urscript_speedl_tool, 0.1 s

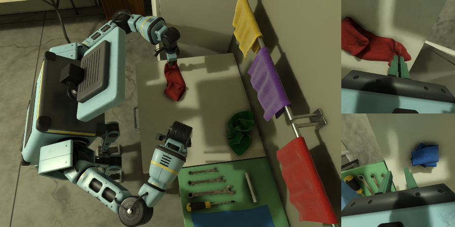R 29 991 309, 0 100 -1, -8 1 100, 33. L -12 1013 817, -2 100 7, -21 -8 97, 4. Base. Camera 1212, -1 90 45, 100 1 0

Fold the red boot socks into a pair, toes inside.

speedl(in_tool([0.000, 0.000, 0.000, 0.00, 0.00, 0.00]), a=5) # right
rq_move(179) # right
speedl(in_tool([0.006, -0.030, -0.026, -0.16, 0.04, -0.01]), a=5) # left
rq_move(241) # left
set_base([0.000, 0.000, 0.00])
